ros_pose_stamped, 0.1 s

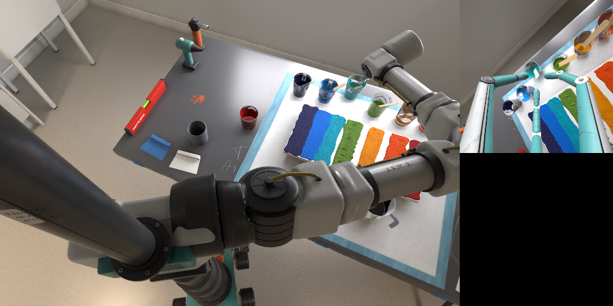R 549 -721 248, 45 -25 -85, -85 16 -50, 39, tips 0 -26 199, 23 14 199, -22 13 199. Base. Camera -123 -148 1082, 46 -2 -89, -13 -99 -5
pose: {position: {x: 0.5494, y: -0.7212, z: 0.2478}, orientation: {x: -0.598, y: 0.755, z: -0.250, w: 0.103}}
gripper: {position: 0.0395}
thumb: {thumb_x: 0.0000, thumb_y: -0.0260, thumb_z: 0.1990}
index: {index_x: 0.0226, index_y: 0.0136, index_z: 0.1992}
middle: {middle_x: -0.0223, middle_y: 0.0134, middle_z: 0.1993}
base: {forward: 0.0000, left: 0.0000, turn_left: 0.000}

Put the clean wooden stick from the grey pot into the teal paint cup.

pose: {position: {x: 0.5432, y: -0.7194, z: 0.2657}, orientation: {x: -0.598, y: 0.755, z: -0.247, w: 0.103}}
gripper: {position: 0.0390}
index: {index_x: 0.0227, index_y: 0.0136, index_z: 0.1991}
middle: {middle_x: -0.0222, middle_y: 0.0136, middle_z: 0.1992}
